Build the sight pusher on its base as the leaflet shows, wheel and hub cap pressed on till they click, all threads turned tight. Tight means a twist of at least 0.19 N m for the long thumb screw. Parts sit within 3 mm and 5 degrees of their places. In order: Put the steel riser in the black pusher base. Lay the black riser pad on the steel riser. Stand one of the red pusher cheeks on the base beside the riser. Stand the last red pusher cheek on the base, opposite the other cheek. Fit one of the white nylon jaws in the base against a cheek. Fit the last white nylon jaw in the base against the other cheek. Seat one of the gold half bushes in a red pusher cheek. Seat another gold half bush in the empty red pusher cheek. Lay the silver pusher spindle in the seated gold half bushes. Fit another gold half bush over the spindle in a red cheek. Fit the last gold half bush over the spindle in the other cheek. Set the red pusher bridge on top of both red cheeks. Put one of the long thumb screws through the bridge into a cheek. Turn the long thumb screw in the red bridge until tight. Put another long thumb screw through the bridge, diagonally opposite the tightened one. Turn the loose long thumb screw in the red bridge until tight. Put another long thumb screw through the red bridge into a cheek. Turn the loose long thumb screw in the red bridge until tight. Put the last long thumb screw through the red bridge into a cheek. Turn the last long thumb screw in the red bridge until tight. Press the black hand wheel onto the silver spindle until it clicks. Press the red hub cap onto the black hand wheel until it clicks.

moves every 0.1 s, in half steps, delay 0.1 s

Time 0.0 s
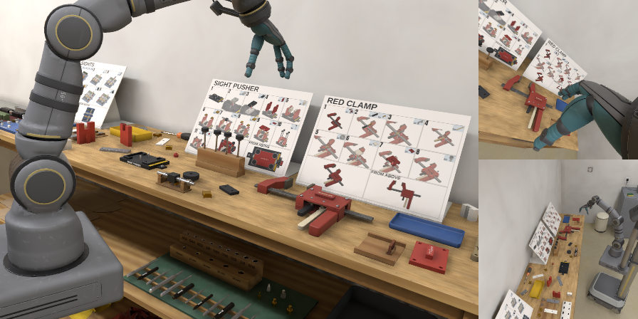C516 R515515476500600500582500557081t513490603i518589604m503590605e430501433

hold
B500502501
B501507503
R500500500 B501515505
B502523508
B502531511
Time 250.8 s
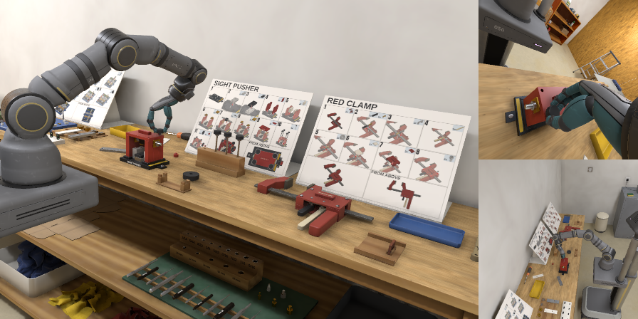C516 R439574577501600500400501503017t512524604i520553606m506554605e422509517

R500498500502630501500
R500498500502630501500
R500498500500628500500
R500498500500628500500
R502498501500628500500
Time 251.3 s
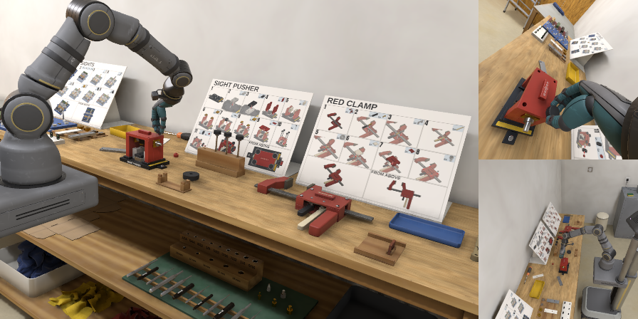C516 R439574577501600499458501591016t512525605i520553606m504554605e406490501

R502498499500624500500
R502498499501606498500
R502498499501586498500
R502500499501572498500t501518494i498488496e452494509
R500500500500568500500
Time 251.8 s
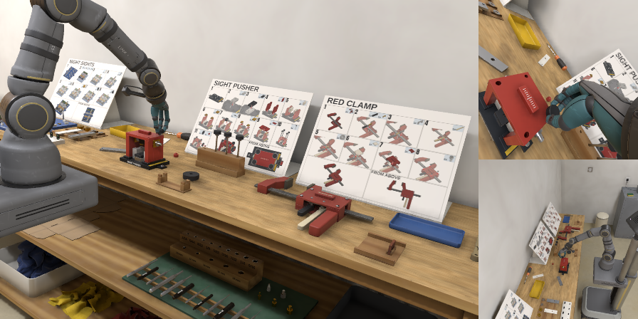C516 R439574577500600499534501594016t513526604i520554606m504554605e393485498

R500498500500568500500
R502498499498570499500
R502498499499570498500e464504529
R502498499497580497500
R504498499499600498500
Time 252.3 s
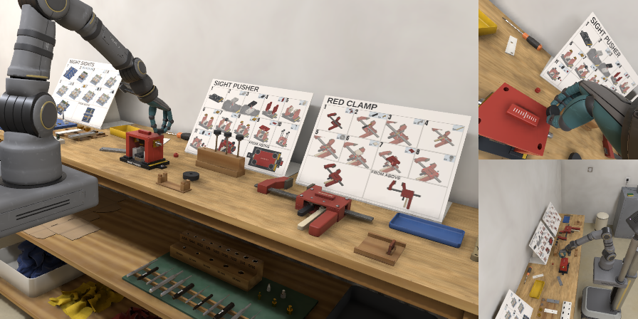C516 R439574577498600500577501564016t512526604i520554606m504555605e385485502

R504498499497618497500
R505498497497628497500
R503498497497628497500
R503498497499628498500
R503498497498628499500
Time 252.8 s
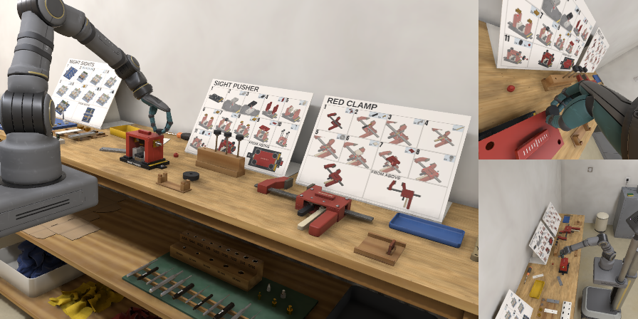C516 R439574578499600500596501473016t513525605i520554606m504554605e377495523

R503498497500630500500
R501498496500630500500
R501498496500628500500
R501498496499628502500
R501498496499628502500
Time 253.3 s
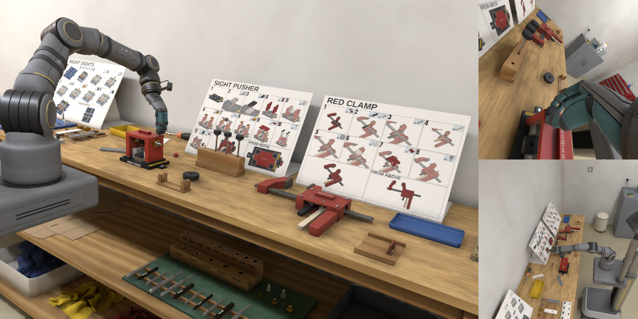C516 R439574578500600501539501408016t513525605i520553606m504553605e382509537

R501498496499604502500
R499498498499562502500
R499498498
hold
hold
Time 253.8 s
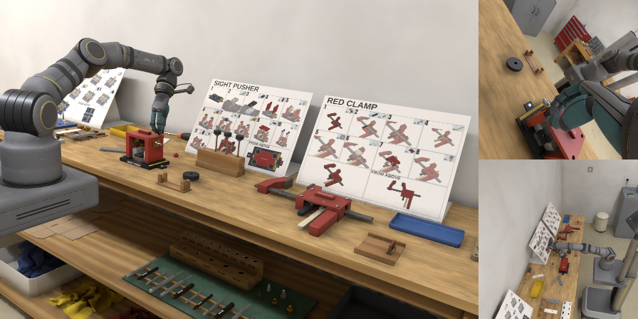C516 R439574577500600501473501404016t512524605i520553606m504553605e395519542

R499492498499496502500t501515495i499492497m500494497
R499488498499488502500t500505499i500497499m500498499
R499488498500452500500t500499500i500501500m500501500
R501490498502412501500i500502500m500502500
R501492498502384501500t499499500i499502500m500502500
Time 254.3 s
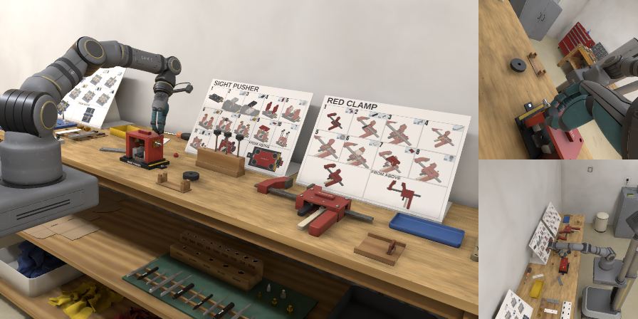C516 R439573577500600501496501400020t513522605i520554606m504554605e391516541

R501496498500374500500t500499500i500503500m500503500
R500498500498372499500t500495499i500506500m500505500
R500498500498370499500t500496499i500505500
R502498501500370500500t500498500i500503500m501503500
R502498501500370500500
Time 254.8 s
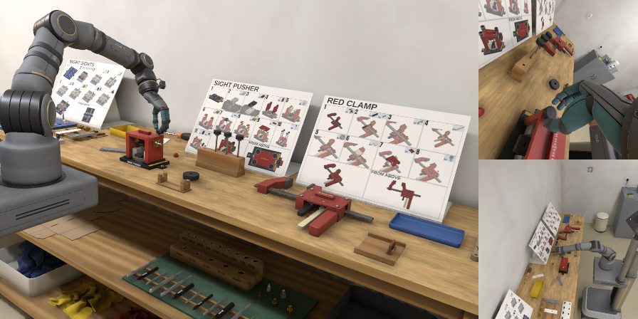C516 R439572577499600500573501432029t513518604i520560605m504559605e379503532

R502500501501370498500
R499500502501370498500
R498500501500370500500
R498498501500374500500
R500498500500390500500
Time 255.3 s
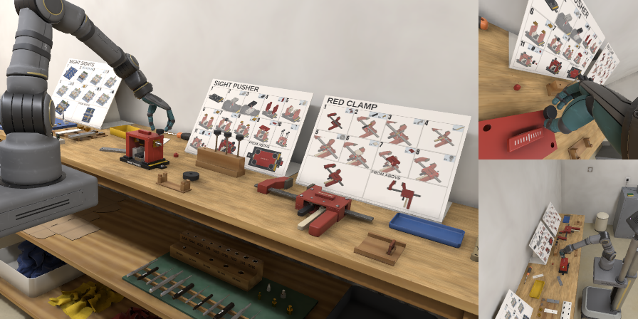C516 R439572577499600499597501523029t513518605i520560606m505560605e379488512

R502498501502408501500
R502500501502422501500
R502498501502428501500
R504498499501430498500e536498477
R504498499501430498500
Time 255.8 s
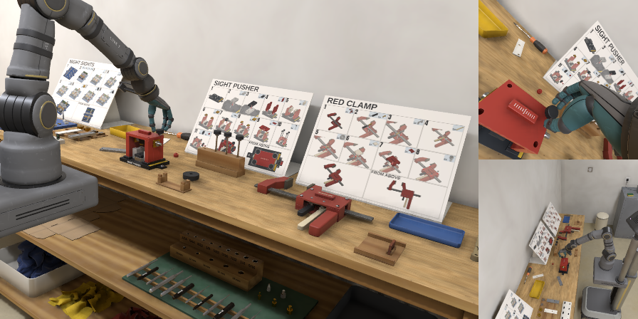C516 R438573577499600499562502578029t513518605i520560606m505560605e386485501

R504498501500430500500
R501496502501414502500e552510494
R501496504501396502500
R503496503504380501500
R501498502504374501500
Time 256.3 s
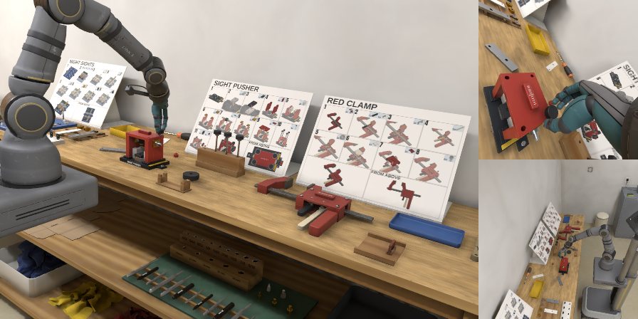C516 R439572577501600498502502600029t513518605i520560606m505560605e396486499

R502500501501372502500
R502500499499372502500
R503500497500374500500
R501502498500374500500
R501502498498374499500
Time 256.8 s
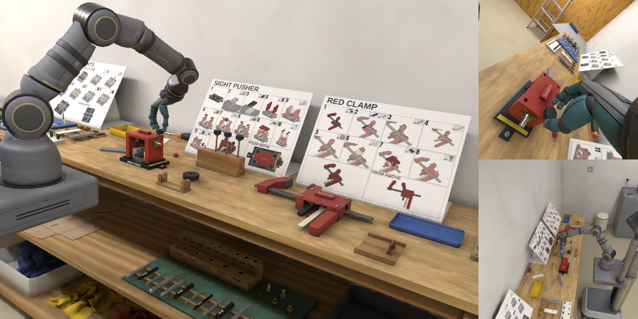C516 R439572577501600501418500558029t513518605i520560606m505560605e414496506

R502502501498374499500
R502500499498376499500
R500502500498378499500
R500506500498398499500
R499510502498424499500
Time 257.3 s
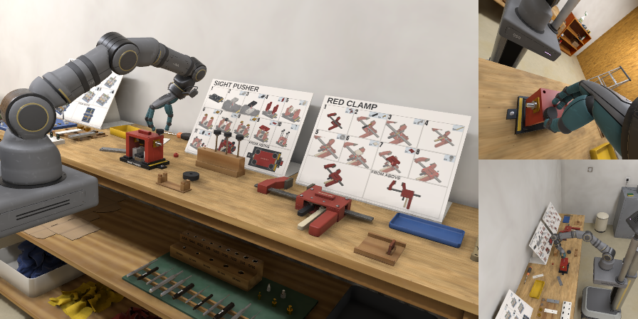C516 R439572577500600501406501466029t513518605i520560606m505560605e422513521

R500510500498456499500
hold
hold
hold
Rt500507500i500495500m500496500
R500498500501502498500m500495500
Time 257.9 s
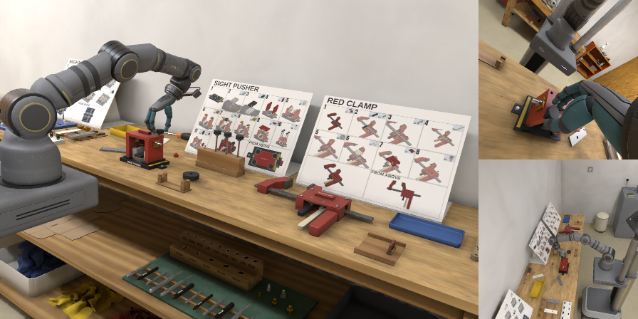C516 R439574577500600500418500443029t513518605i520560606m505560605e420519527

Rt500507499i500494499
R501500498500502500500t500501499i500494500m500495500
R501500498500504500500i500495500m500495500
R501500498500514500500i500501500m500498500
R502498501500550500500t501510498i499498499m500499499
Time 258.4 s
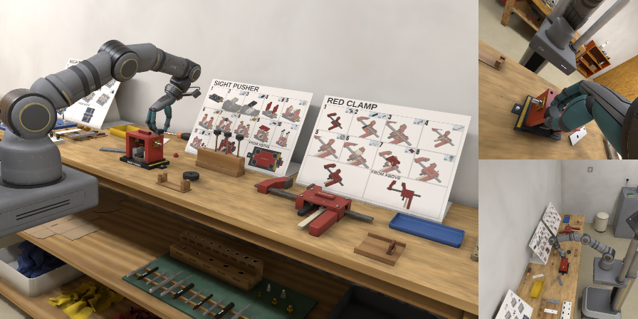C516 R439574577500600500417500444020t512521605i520553606m505554605e420518527

R502498501500588500500t502517496i499494498m500496498
R502498501500616500500t502521493i499491497m500492496
R501498498502626501500t503519494i499490497
R499498498502628501500m499491496
R498498499502628501500i498490497
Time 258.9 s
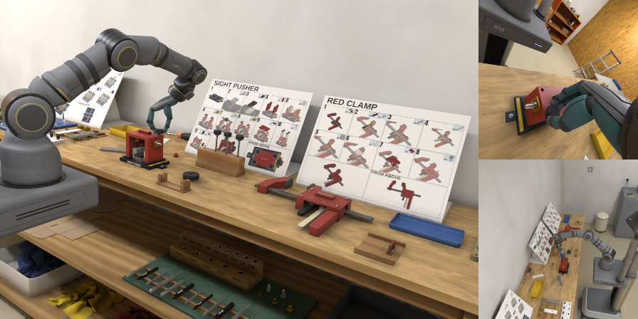C516 R439574578501600500400501503016t512525604i521554605m506554605e422509517

R500498500499628502500
R500498500499628502500
R500498500500628500500
R500498500501628498500
R500498500501628498500
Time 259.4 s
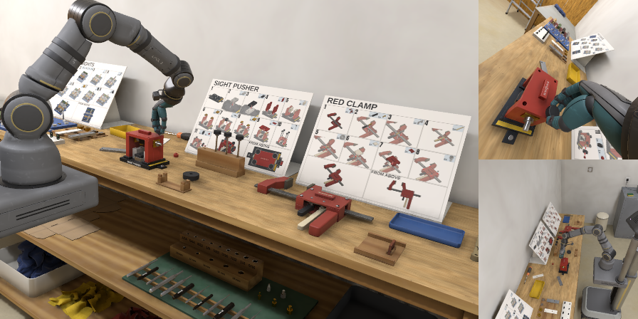C516 R439574577500600499447501585016t512524604i520553605m505553605e410493503

R501498498500624500500
R501498498500606500500
R501498498501586498500
R500498500501574498500e452490507
R500498500501568498500
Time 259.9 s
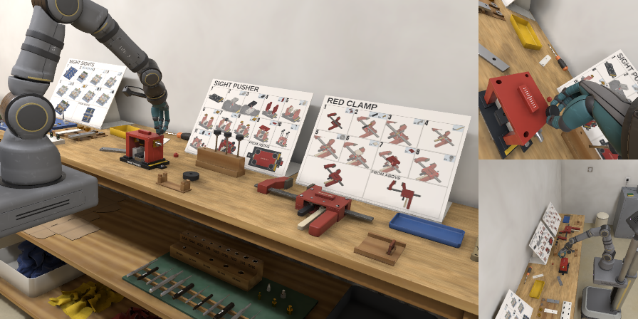C516 R439574577500600498532502595016t512525604i520554605m505554605e394486499

R500498500500568500500
R500498500500568500500e460502522
R500498500498568499500
R500498500499580498500
R502498501497600497500
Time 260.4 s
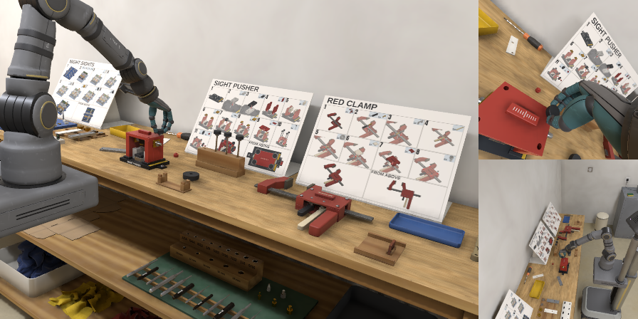C516 R439574577498600500576502565016t512525604i520554605m505554605e385485502

R502498501497618497500
R502498501497626497500t504518494i498489496
R502496499499628498500
R502496499497628497500
R502498499498628499500
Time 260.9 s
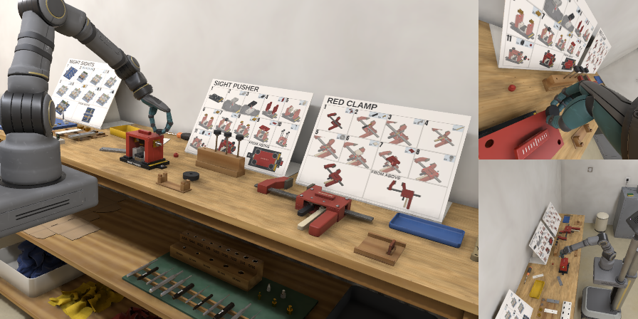C516 R439574577499600501597502475016t513525604i520554605m505554605e378494522

R502498499498628499500
R502498499498626499500
R502498499498626499500
R502498499498626501500
R502498499499626502500
